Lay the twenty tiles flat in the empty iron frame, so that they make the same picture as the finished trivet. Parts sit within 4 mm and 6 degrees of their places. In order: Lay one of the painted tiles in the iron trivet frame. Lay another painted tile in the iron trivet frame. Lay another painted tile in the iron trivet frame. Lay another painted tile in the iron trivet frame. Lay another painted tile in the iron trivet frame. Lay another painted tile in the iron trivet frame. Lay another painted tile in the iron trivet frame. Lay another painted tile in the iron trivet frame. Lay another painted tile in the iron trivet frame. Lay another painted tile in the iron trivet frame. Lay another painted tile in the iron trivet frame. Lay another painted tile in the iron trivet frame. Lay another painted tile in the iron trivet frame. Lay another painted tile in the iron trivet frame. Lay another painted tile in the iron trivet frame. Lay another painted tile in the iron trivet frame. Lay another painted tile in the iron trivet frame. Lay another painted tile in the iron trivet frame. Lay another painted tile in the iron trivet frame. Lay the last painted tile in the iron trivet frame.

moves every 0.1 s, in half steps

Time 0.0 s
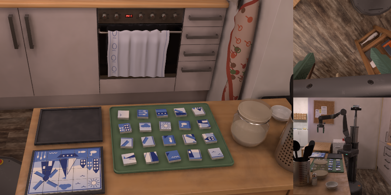C536 R323643398500600500545500589110e323557486

R502498502
B501503500
B503512500
B507524501
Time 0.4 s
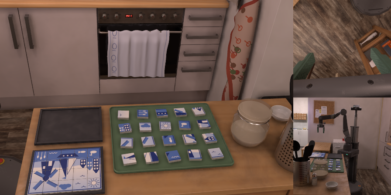C536 R325643400500600500545500589110e324557488

B510536502
B512546502
R502500502 B514553502
B516557502
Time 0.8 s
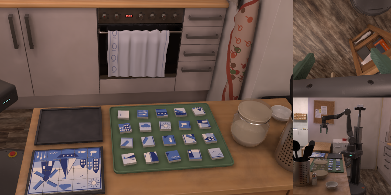C536 R340642417500600500545500590110e337556503

B517560503
B516560503
B515558502
B514553502
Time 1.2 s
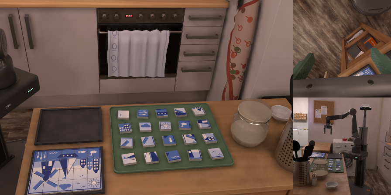C536 R359642437500600500544500590110e356557523

B513545502
B511536502
B507526501
B504515500
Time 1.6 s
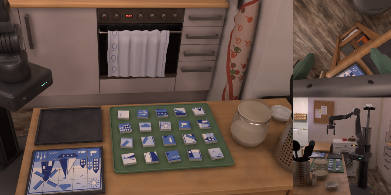C536 R371642449500600500544500590110e368557536

B503506500
B507507500
B516516501
B525527501
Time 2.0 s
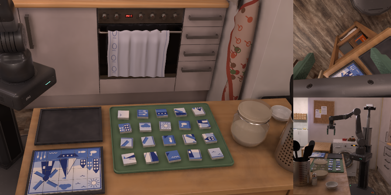C536 R376643450500600500543500590110e373557539

B533535502
B538540502
B541543502
B542545501
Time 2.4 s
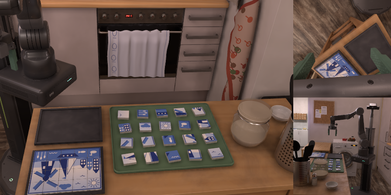C536 R401643460500600500543500590110e395556547

B542544502
B539541502
B534536502
B528529501
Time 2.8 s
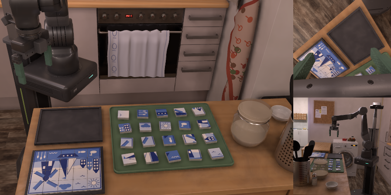C536 R424643469500600500542500591110e419557556

B520521501
B512512500
B505505500
B508505500
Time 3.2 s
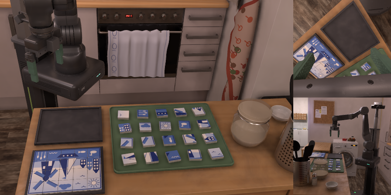C536 R430642471500600500542500591110e427557559

B518510501
B531516501
B540521501
B547525501
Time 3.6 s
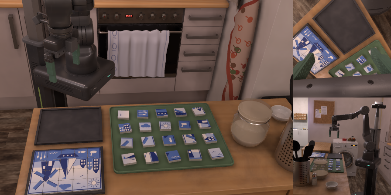C536 R447642472500600500542500591110e441557560

B552528502
B555529502
B555529502
B553528502
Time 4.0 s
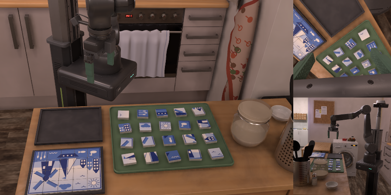C536 R475643473500600500542500591110e468557562

B548526501
B542522501
B533517501
B523512501
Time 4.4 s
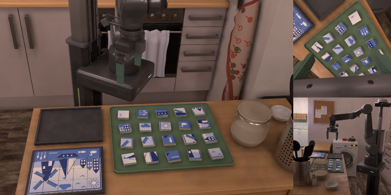C536 R495643474500600500541500591110e489557563

B512506500
hold
hold
hold
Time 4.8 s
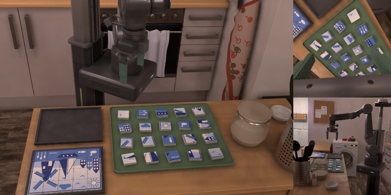C536 R496642475500600500541500591110e492557563

hold
hold
hold
hold
R503512507500496500460
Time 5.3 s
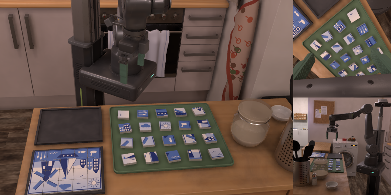C536 R496643474500600500541500591110e492557563

R506526513500494500460
R511546522500490500460
R514562528500484500500
R516580533500480500465
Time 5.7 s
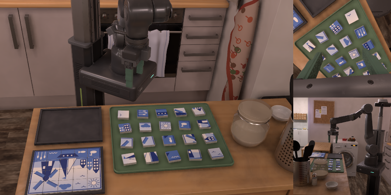C536 R498652478500600501534500594070e493557563

R519590537498478500500
R520594541498476500500
R520596541500476500500
R519596539500476500500
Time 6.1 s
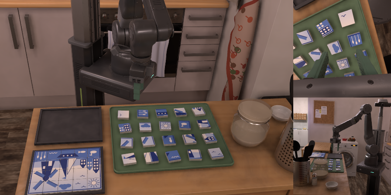C536 R503673487500600500516500599054e496558559

R519594537500476500500
R517584535500480500500
R516570531500482500500
R511550524498486500500
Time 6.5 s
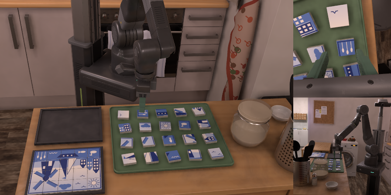C536 R506692494500600500500500600054e501561551

R506532515498492500500
R503514508
hold
hold
hold
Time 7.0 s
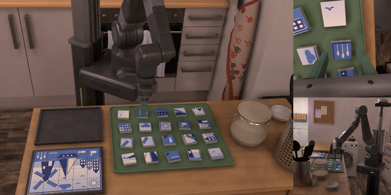C536 R507697496500600500496500600054e503562549

hold
hold
R499498504
hold
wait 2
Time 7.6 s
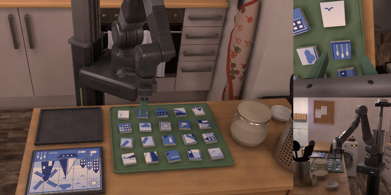C536 R507697496500600500497500600054e503562549

R500512500
R498522498
R498522498500502500500
R500516502500502500460
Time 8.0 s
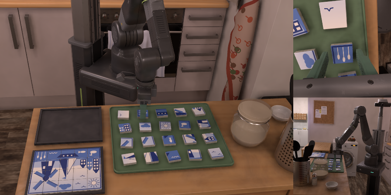C536 R507701495500600500497500600054e504563545

R500508502500500500460
R500502502500500500460
R500498502500500500460
R500496502500500500490
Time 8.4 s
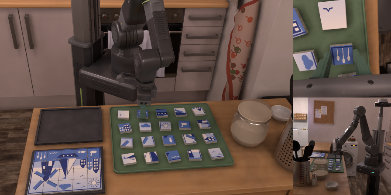C536 R507701495500600500497500600041e504564544

R498482502500500500490
R492468501500502500490
R471470502500512500500
R448480499500526500500
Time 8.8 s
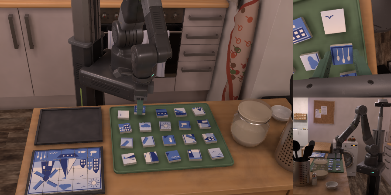C536 R502696495500600500504500600041e501562548

R420486497500538500500
R402488494498546500500
R388490494500554500500
R380492493500558502500
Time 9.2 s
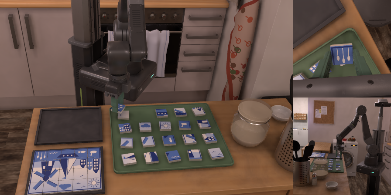C536 R477694493501600500545500589041e489561548

R378494493500560502500
R378496493500560502500
R376498492500560502500
R376500494500560502500
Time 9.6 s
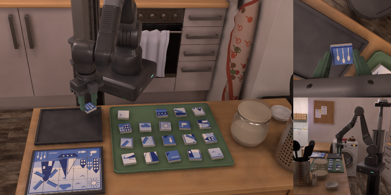C536 R453693491501600500577500564041e480562545

R376504494500560502500
R378506493500558502500
R392506493500552500500
R410508495500544500500
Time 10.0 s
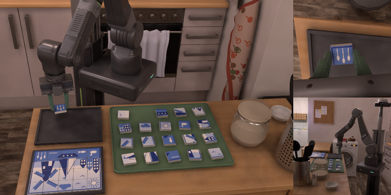C536 R428695490501600499596499528041e468567539

R434512497502534502500
R456512498502522502500
R480508499500510502500
hold
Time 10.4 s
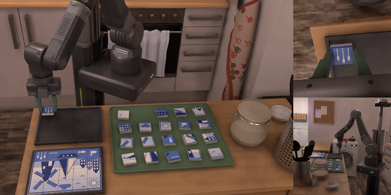C536 R419697489500600500599500514041e461570536

hold
hold
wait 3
R504498501
hold
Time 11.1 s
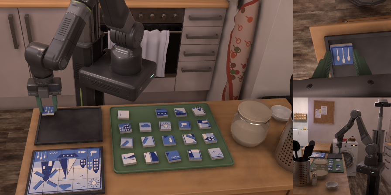C536 R419697489500600500599500514041e461570536

hold
hold
R500508502
R495516505
R493516507
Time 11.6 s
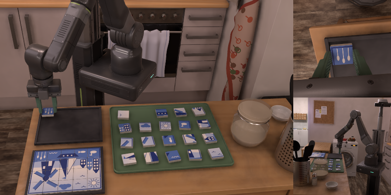C536 R419699490500600500599500514041e461571535

R495512505
R497508504
R499506504500500500513
hold
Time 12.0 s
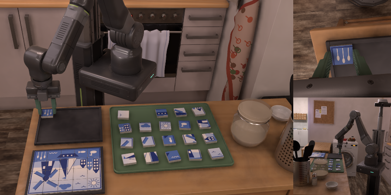C536 R418701490500600500599500514041e459572534

hold
hold
hold
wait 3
R504486501
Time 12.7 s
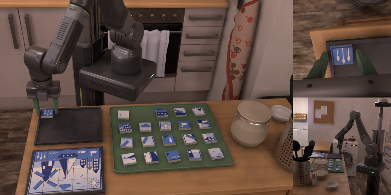C536 R418701490500600500599500514054e459572534

R508474497500502500500
R528476490500510500500
R551484481500518500500
R573488470500526500500
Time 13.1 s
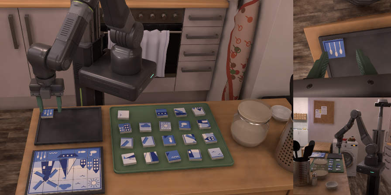C536 R425697487500600500600500504054e466569536

R590490464500532500500
R603492460500536500500
R609492457500538500500
R611492455500540500500
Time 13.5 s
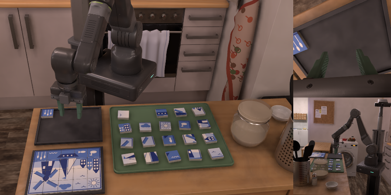C536 R445695479500600500598500480054e475568534

R612494453498540500500
R612494453498540498500
R611496455500542498500
R611498455500542498500
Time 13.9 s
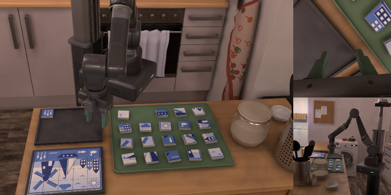C536 R470694469500600500587500451054e487569531

R611498455498540500500
R609498455498540500500
R609500455500540498500
R610500453500542498500
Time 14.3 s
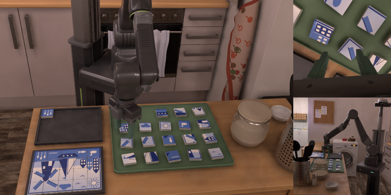C536 R494694459499600500568501427054e498572527

R610502453498542500500
R609502455498540500500
R609502457498540498500
R596504461498536498500
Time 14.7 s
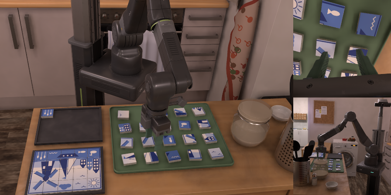C536 R519695448499600500542500409054e510579521

R579506469500530498500
R558508478500522498500
R538508485498514500500
R517504494
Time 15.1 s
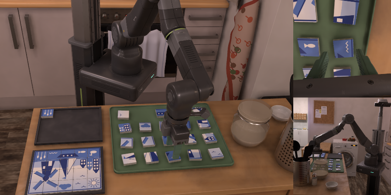C536 R533697443500600500525500403054e518585517

hold
R500498502
hold
R500500502
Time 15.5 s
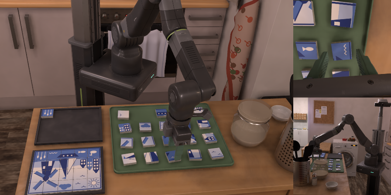C536 R533697442500600500525500403054e518585517

R498510502
R498520502
R498520502
R498514502500500500460
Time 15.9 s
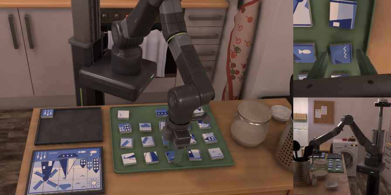C536 R533701442500600500525500403054e519587515

R498506502500500500460
R500500502500500500460
hold
R499498504
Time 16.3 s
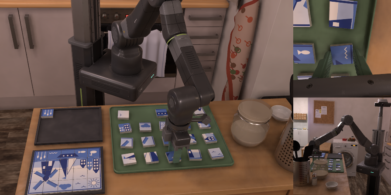C536 R533701442500600500525500403041e519587515

R499498504500500500490
R499496504500500500490
R497482504500500500490
R491468505500496500500
R472470514500480498500
